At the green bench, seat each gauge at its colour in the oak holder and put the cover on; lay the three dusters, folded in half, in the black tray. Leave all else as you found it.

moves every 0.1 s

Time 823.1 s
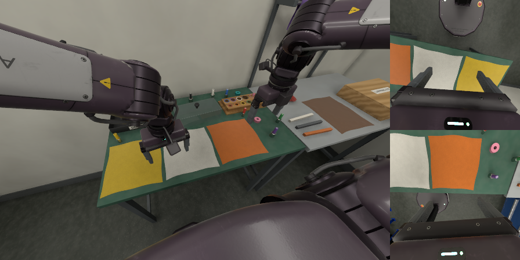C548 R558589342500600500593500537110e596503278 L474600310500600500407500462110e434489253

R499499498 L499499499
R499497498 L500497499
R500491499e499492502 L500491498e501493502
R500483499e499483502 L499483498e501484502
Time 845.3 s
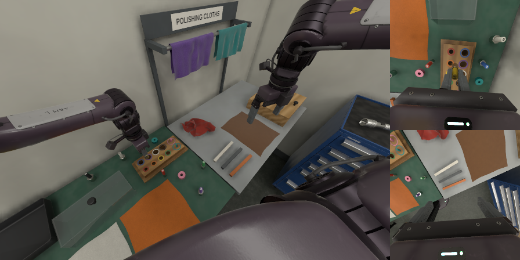C548 R559589341500600500593500537110e597503277 L438638336500600500432500573014e401544277

L532506513e534499519
L525511511e528507515
L516516506e518513510
L508517502
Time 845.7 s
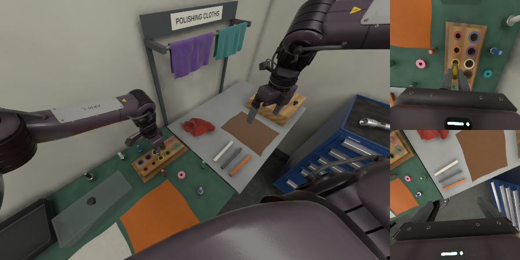C549 R558588341500600500593500537110e596503277 L449643341500600500432500573014e412546283

L503515500
L501510499
L500505498
hold
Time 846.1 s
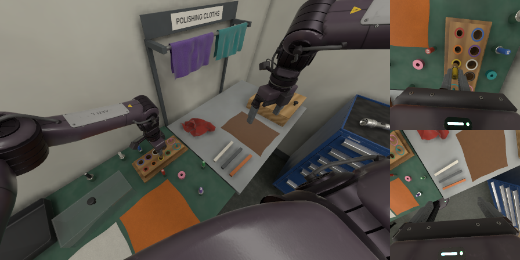C549 R559588341500600500593500537110e597503277 L451648342500600500432500573014e413549284

hold
L499498499
hold
hold
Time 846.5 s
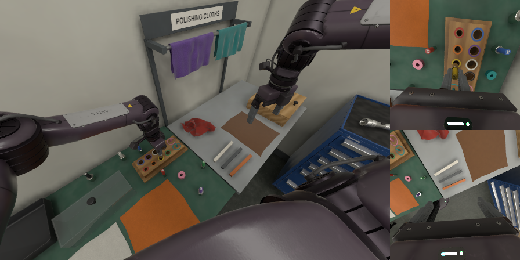C549 R558588341500600500593500537110e597503277 L451648342500600500432500573014e413549284

L497499498
L497498498
hold
hold
hold
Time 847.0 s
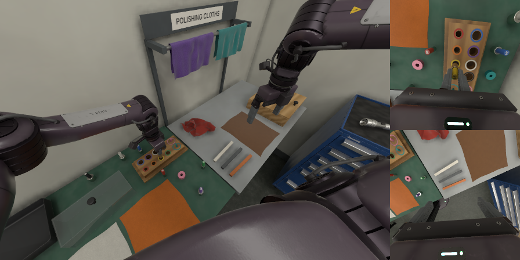C548 R559588341500600500593500537110e597503277 L450648342500600500432500573014e413549284

L499503499
L498506499
L498507499
L499505499
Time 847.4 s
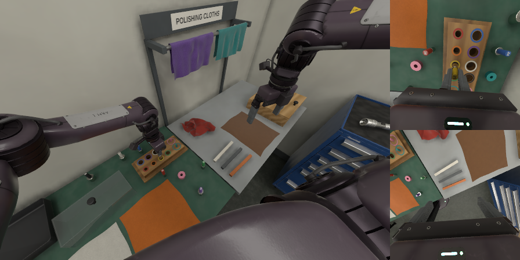C549 R558588341500600500593500537110e597503277 L449650342500600500432500573014e413550284

L500503498
hold
hold
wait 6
L500500498
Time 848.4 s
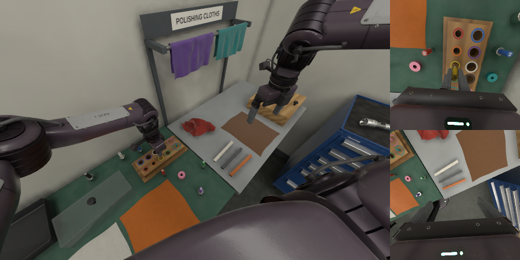C549 R558588341500600500593500537110e597503277 L450651342500600500432500573014e413551284

hold
L499501499
L499502499
L499503498
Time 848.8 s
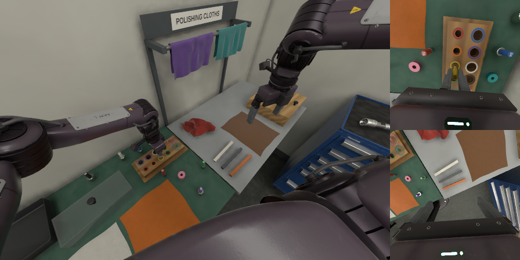C548 R558588341500600500593500537110e597503277 L450652342500600500432500573014e413552284

L499503498
L499503499
L500503499
L500503498
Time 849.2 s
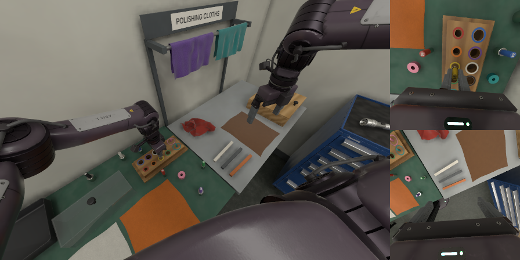C548 R559588341500600500593500537110e597503277 L450654342500600500432500573014e414553284

L500503498
L499503498
L499503498
L499503499
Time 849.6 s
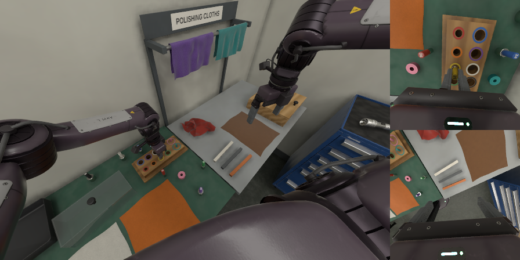C549 R558588341500600500593500537110e597503277 L449656342500600500432500573014e414554284

L500502499
L500502498
L500503498
L500503499
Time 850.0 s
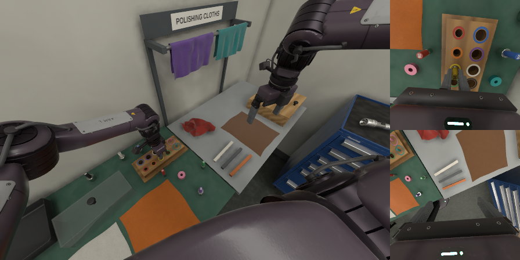C549 R558588341500600500593500537110e597503277 L450658342500600500432500573014e414555285

L500503499
L500504499
L500499499
hold
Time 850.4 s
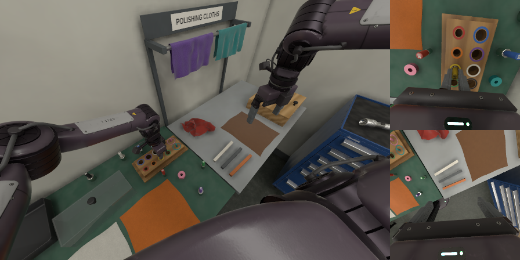C548 R558588342500600500593500537110e597503278 L449658342500600500432500573014e415555285

hold
hold
hold
hold
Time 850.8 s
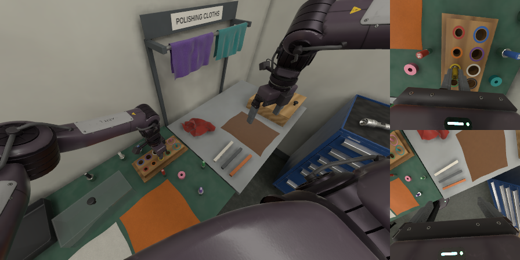C548 R559588341500600500593500537110e597503277 L450658342500600500432500573014e415555285

L499499498500500500514
hold
hold
hold
hold
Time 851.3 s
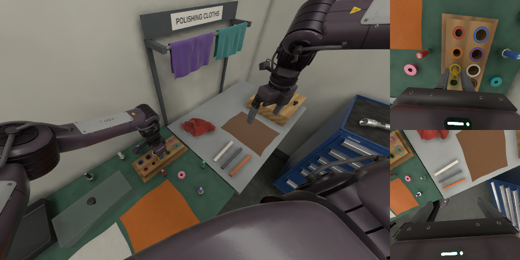C548 R558588341500600500593500537110e597503277 L449658342500600500432500573028e414555285

hold
L500500499
hold
hold
L499498498
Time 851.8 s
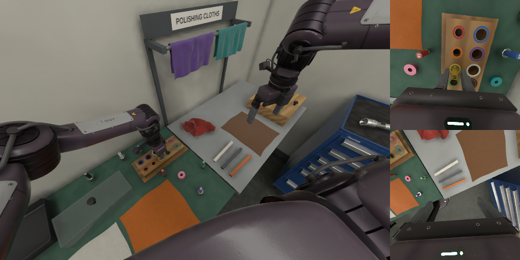C549 R558588341500600500593500537110e597503277 L450658342500600500432500573028e415555285

L499493498
L499487498
L499480498
L498474496
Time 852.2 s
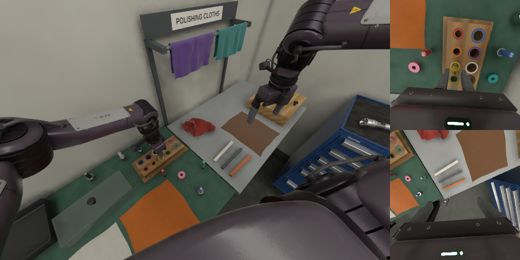C549 R558588341500600500593500537110e597503277 L449651342500600500432500573028e413552284

L493470491
L486470484
L478477475
L471487468500500500503e468486479
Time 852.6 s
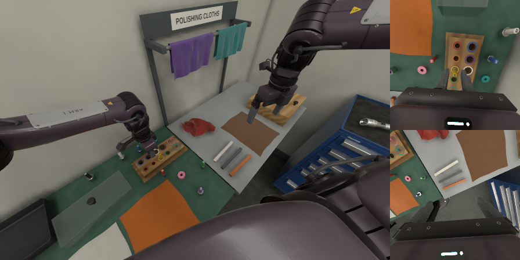C549 R558588341500600500593500537110e596503277 L442640334500600500432500573028e403545279

L469493465e468489476
L470496465
L470498465
L469498465
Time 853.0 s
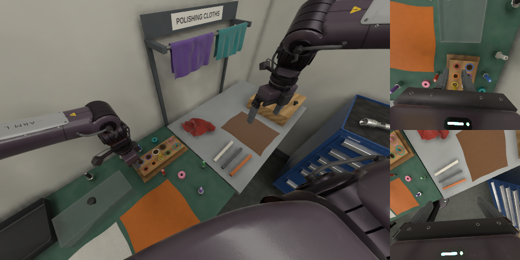C548 R559588341500600500593500537110e597503277 L429639319500600501432499573031e388541266

L469497465
L469497465
L469498465
L470499464e481499464
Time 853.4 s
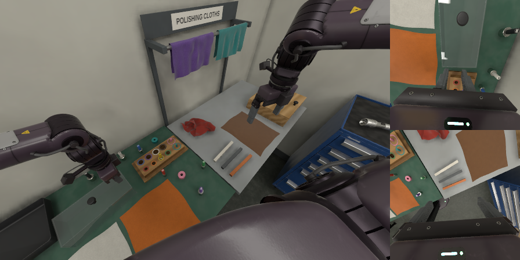C548 R559588342500600500593500537110e597503277 L415638304500600501432500573031e376541250

L470499464e484498463
L470498464
L471499464
L471499464
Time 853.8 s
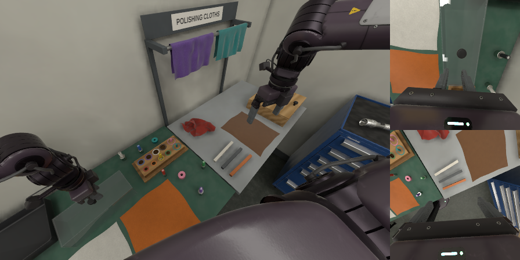C548 R559589342500600500593500537110e597503278 L402638289500600501432500573031e369542231

L472500463
L472500463
L473500462499499500500
L473500462499499500503
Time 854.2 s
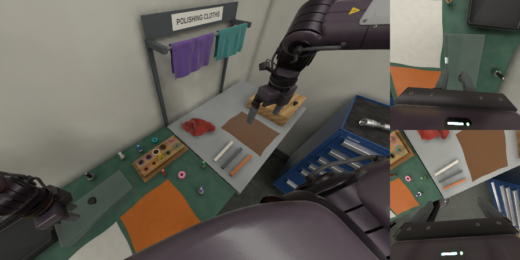C548 R559589342500600500593500537110e597503278 L389638273501600500431500573031e366548209

L474501462
L474502463
L476502464
L476501465e514511463
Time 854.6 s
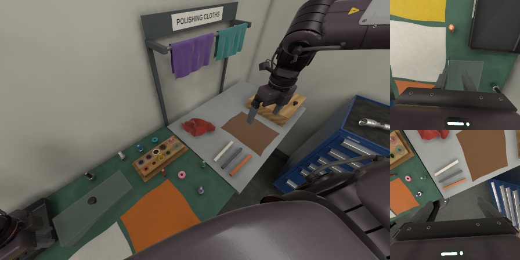C548 R559589342500600500593500537110e597503278 L378639257501600500431500573034e371556188

Re499499503 L476502465e516504466
L476504464e516499469
L478506467e514494475
L481507472e511490481
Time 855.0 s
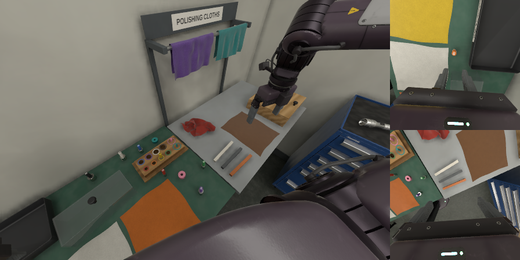C548 R559588342500600500593500537110e597503279 L367641242501600500431500573034e379556174

L486509478e508490487
L489511484e505491493
L494511490e502494497
L497510495
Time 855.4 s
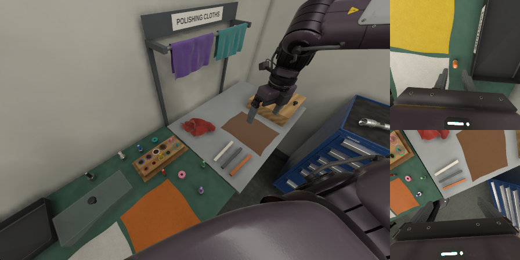C548 R559588342500600500593500537110e597503279 L363646236501600500431500573034e381552170

L500506498
hold
hold
hold
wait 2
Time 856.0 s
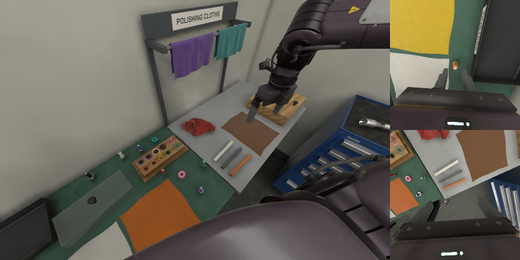C548 R559588342500600500593500537110e597503278 L363647236500600500431500573034e381552170

L502499501
hold
hold
hold
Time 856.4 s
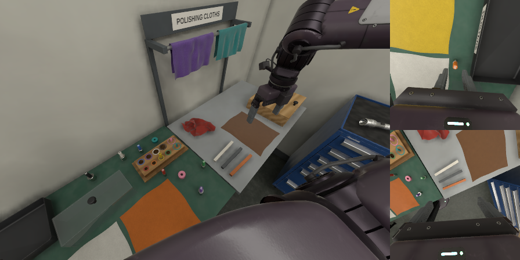C548 R559588342500600500593500537110e597503278 L363647236500600500431500573034e381552170

L501505499
L501511499500500501497
L500516499
L500520499
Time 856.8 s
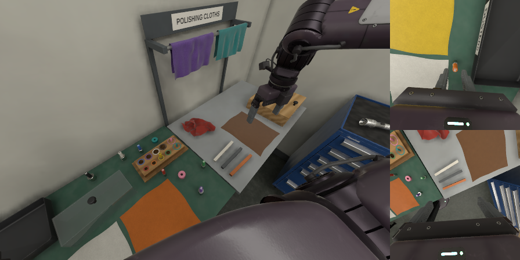C548 R559588342500600500593500537110e597503278 L363652237500600500431500573031e380552172

L500520499
L501518500501501500497
L501514499
L501510499
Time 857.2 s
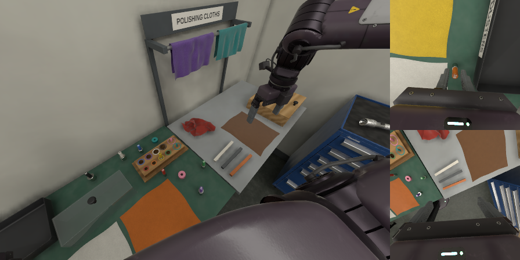C548 R559588342500600500593500537110e597503278 L363660236500600500432500573028e378552174

L501505499
hold
hold
L500499499500500500472
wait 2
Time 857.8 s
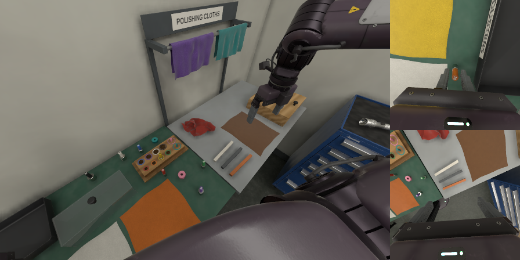C548 R559588342500600500593500537110e597503278 L363661236500600500432500573028e378552175

hold
hold
hold
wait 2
L501493499
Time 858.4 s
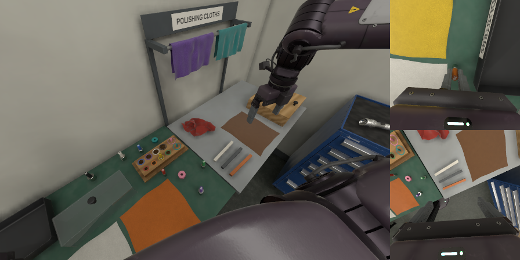C548 R559588342500600500593500537110e597503278 L363661236500600500432500573014e378552175

L501486499
L501479500
L502473500
L501465500
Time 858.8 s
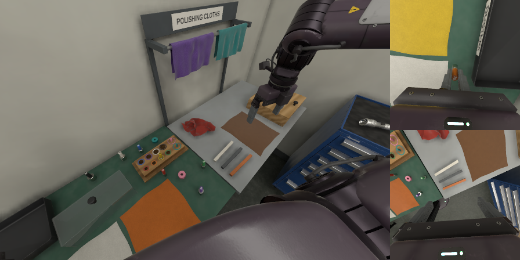C548 R559588342500600500593500537110e597503278 L363652236500600500432500573014e380551172

L501460503500499500500
L500463515e495497508
L499471528
L498484539
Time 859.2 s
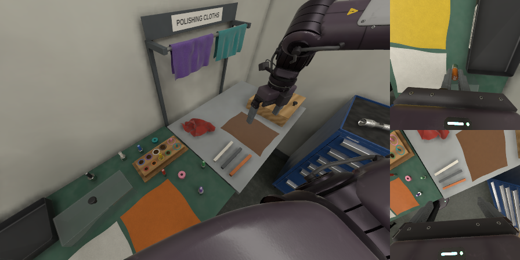C548 R559589342500600500593500537110e597503279 L363638243500600500431500573014e378551174

L498495544
L499499537
L500499527
L502499522
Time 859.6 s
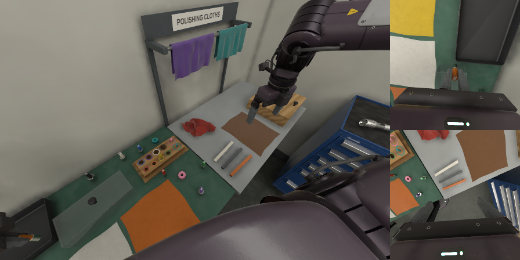C548 R559589342500600500593500537110e598503278 L362637259500600500431500573014e371554188

L503499524
Re499501502 L506498533e490501534
L510498542e490499542
L514497545e492497545
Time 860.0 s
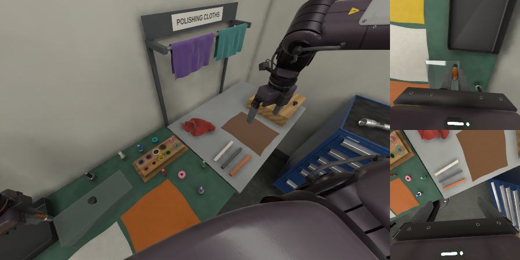C548 R559588342500600500593500537110e597503279 L365636274500600500431500573014e367554203

Re499500502 L520500542e495494545
L524499540e499488544
L526498538e502483544
L528498535e506480545
